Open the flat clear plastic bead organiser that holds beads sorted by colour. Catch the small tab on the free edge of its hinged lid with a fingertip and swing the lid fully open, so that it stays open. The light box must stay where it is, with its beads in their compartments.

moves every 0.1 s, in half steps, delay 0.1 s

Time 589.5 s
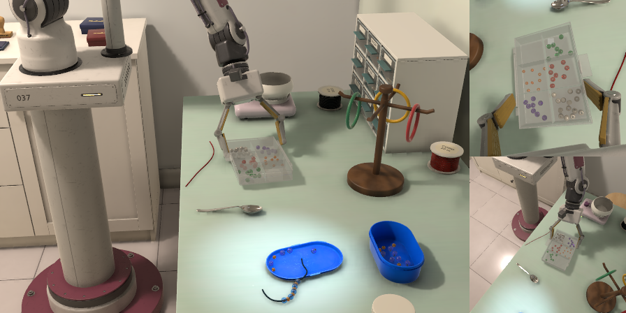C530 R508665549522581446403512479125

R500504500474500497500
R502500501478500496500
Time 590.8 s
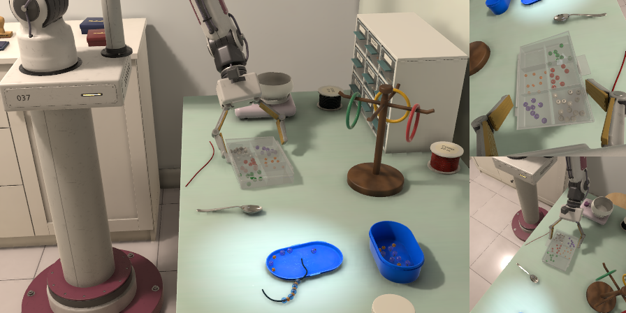C530 R508665549523572435403510477135

R503498468504512487500
R503486468504510487500
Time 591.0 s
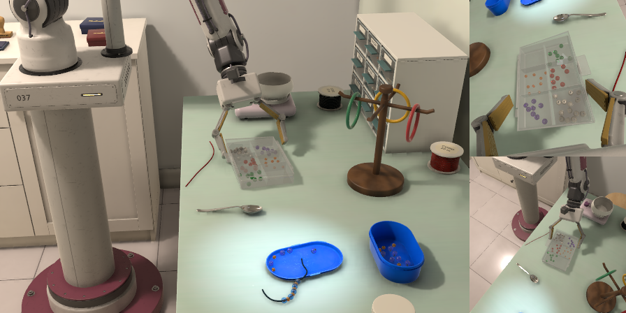C530 R508665548524572435403512478135

R502472478504508487500
R504450493505502489500
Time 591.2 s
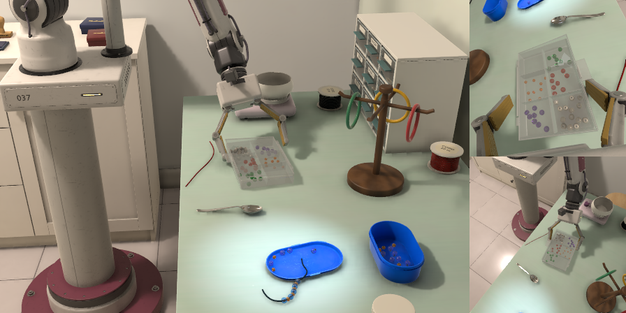C530 R508665545524572435403516482135

R506434500508500488500
R518414503508498486500
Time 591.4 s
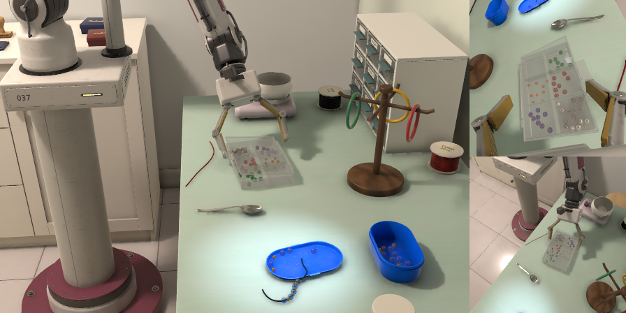C530 R509661544526572435403519483135

R529402506511498482500
R545394511512498480500
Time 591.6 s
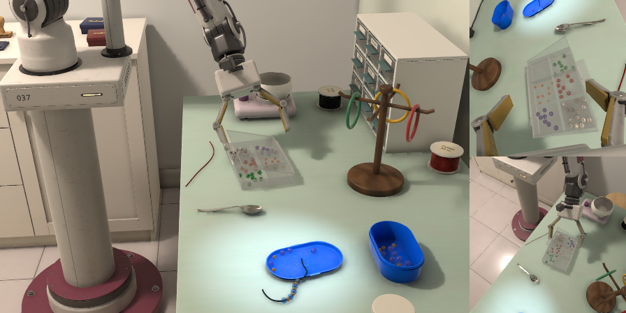C530 R510655545529572437404523483135

R561392513512498479500
R576398518512498479500
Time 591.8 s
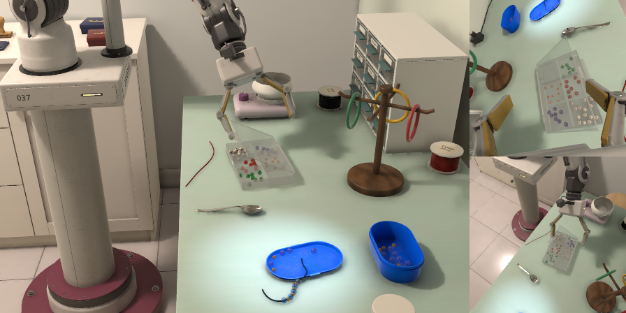C530 R513647545533572440406529483135

R586406518512496479500
R596420519512496479500
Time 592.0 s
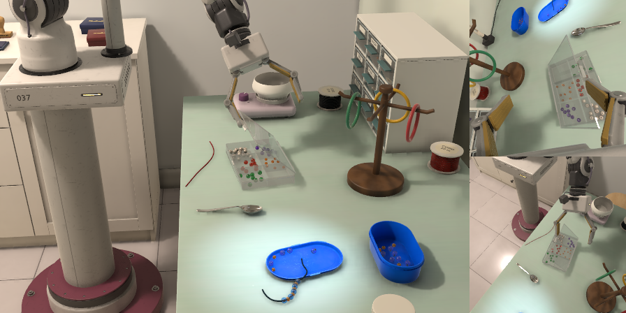C530 R519639547537572442408534484135

R601434518512496479500
R599450518512496479500
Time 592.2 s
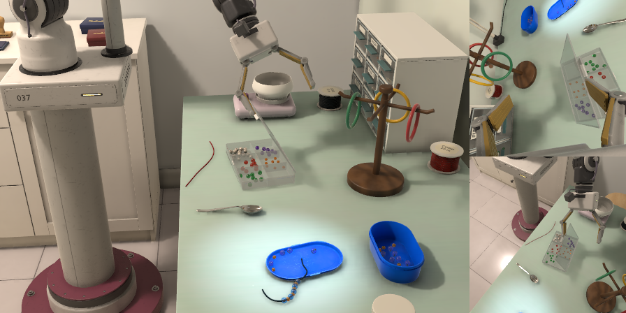C530 R526633548542572445410540484135

R593464516510496480500
R579478514509496482500
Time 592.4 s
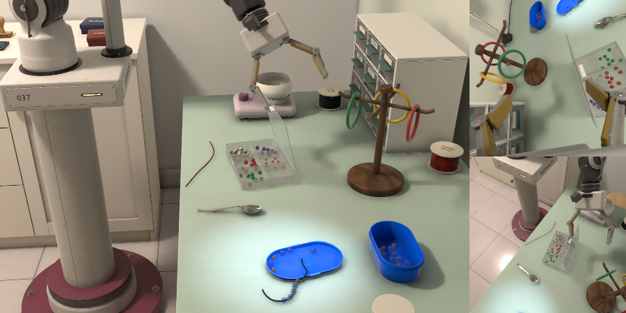C530 R533629549546572447412545485135

R565486512506496485500
R547494509
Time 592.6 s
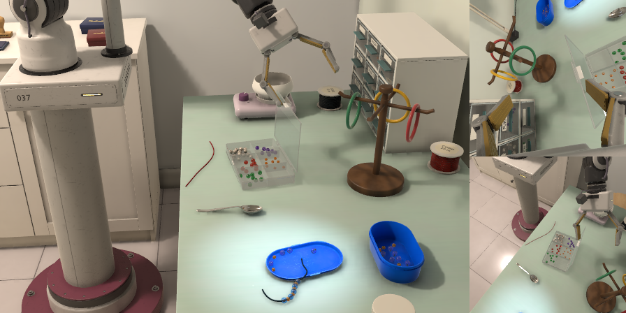C530 R539628550549571449414549485135

R531494507504498493500
R509492505
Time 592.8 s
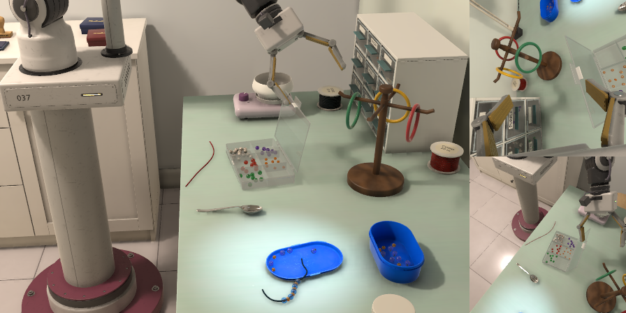C530 R543627551552570450416552485135

R488484505501498498509
R464468509
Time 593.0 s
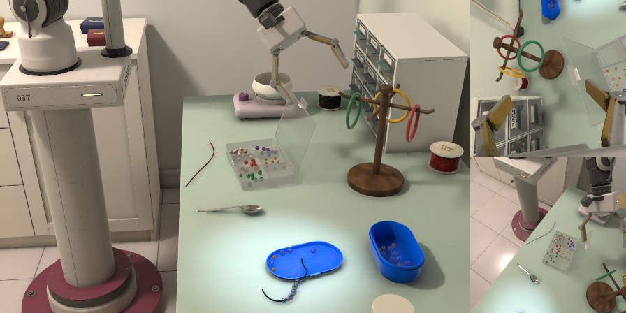C530 R544627552552570451416553485135

R447454512
R435444515500500500500
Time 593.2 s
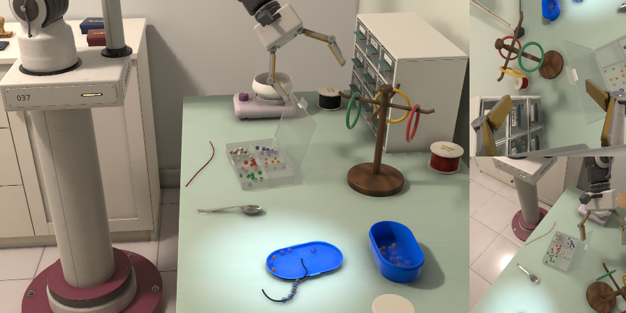C530 R541624552553569451417553485135

R434444514
R449458512
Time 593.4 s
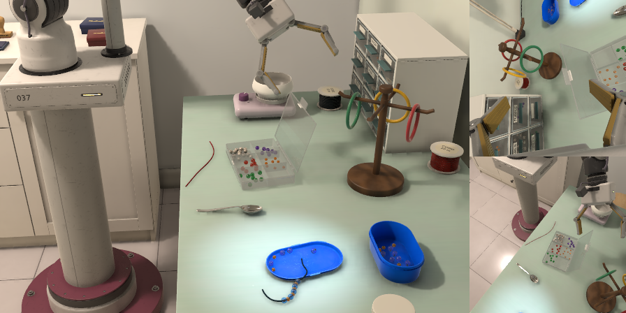C530 R537620553553569451417553484144

hold
hold
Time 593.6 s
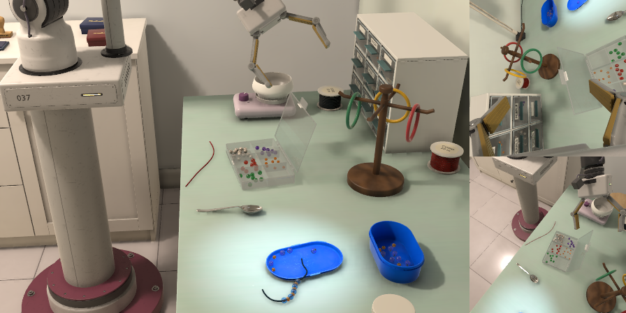C530 R532616554553569451417553485144

hold
R498500499
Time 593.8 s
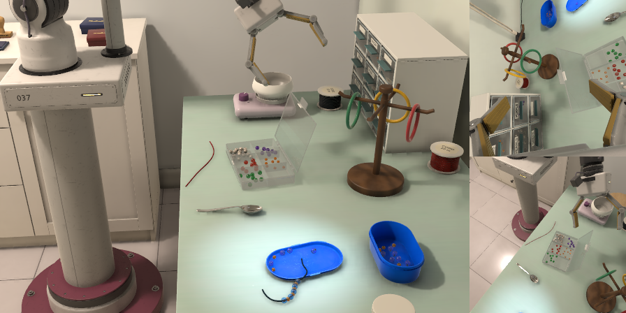C530 R532616554553569451417553485144

hold
hold
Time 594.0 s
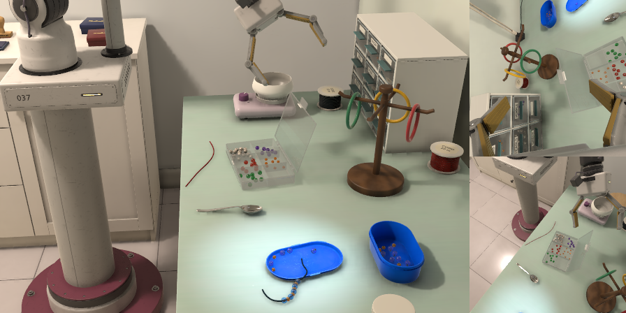C530 R531616555553570451416553485144

hold
hold
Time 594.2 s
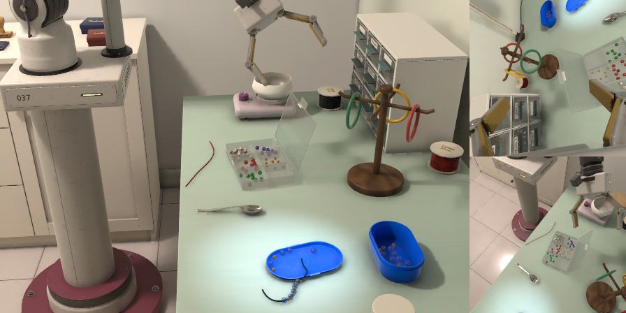C530 R531616554553570451416553485144

hold
hold
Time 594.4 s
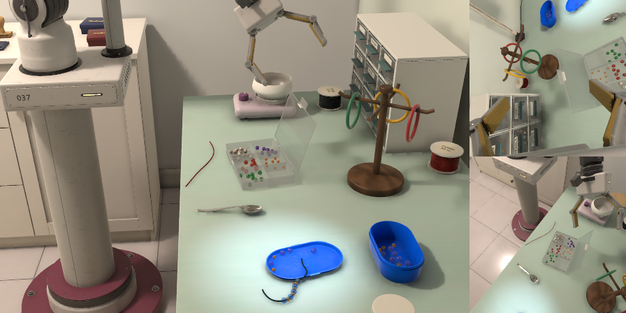C530 R531616554553570451416553485144

hold
hold
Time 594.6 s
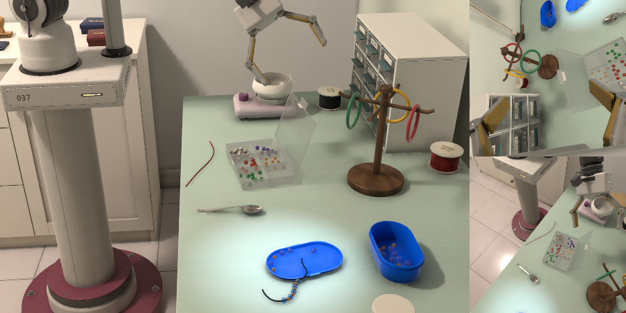C530 R531616554553570451416553485144

done
